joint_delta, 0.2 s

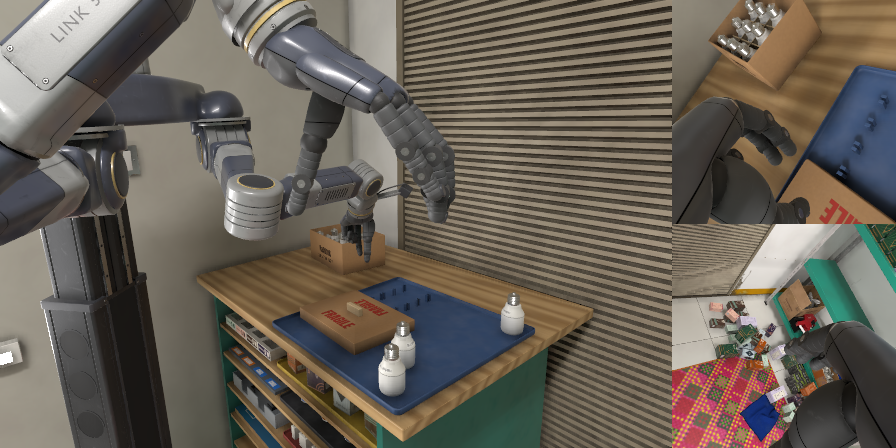R joints 67 94 -48 94 80 -98 23, 482 -345 435, 0 0 -100, 100 0 0, 96, tips 15 -12 123, 21 106 124, 4 106 125, -13 107 122, -28 104 102. L joints -52 75 96 109 -103 -66 58, 370 347 157, 2 1 -100, 32 -95 0, 37, tips 15 -21 124, 24 -73 125, 6 -73 125, -10 -40 66, -22 -39 59. Torso joints 669. Base. Camera 539 -701 510, -22 94 -25, 98 21 -4

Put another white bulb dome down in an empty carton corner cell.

L442509490447452443616499t500499500m500500500r500500500l500500500 B500500500
